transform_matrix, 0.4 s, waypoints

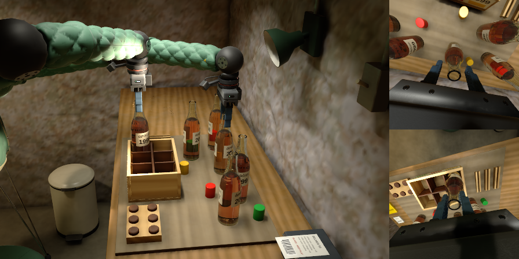R 664 -155 259, 0 0 -100, 7 100 0, 27. L 951 -215 216, 0 0 -100, 6 100 0, 55. Camera 582 -1369 756, 20 88 -43, 98 -21 3
right matrix: -0.998 0.068 0.000 0.664 0.068 0.998 0.000 -0.155 0.000 0.000 -1.000 0.259; gripper: 0.027
left matrix: -0.998 0.064 -0.005 0.951 0.064 0.998 0.003 -0.215 0.005 0.002 -1.000 0.216; gripper: 0.055

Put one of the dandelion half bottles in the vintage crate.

right matrix: -0.998 0.067 0.001 0.664 0.067 0.998 0.001 -0.155 -0.001 0.001 -1.000 0.229; gripper: 0.000
left matrix: -0.998 0.064 -0.005 0.951 0.064 0.998 0.002 -0.215 0.005 0.002 -1.000 0.216
